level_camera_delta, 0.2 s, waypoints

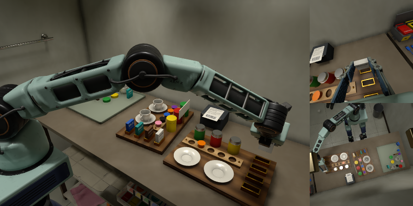R 415 494 606, 43 71 56, 80 -1 -60, 47. Base. Camera 1424, -1 49 87, 100 1 0

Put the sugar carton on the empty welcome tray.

R504531498500500500498 B500500500
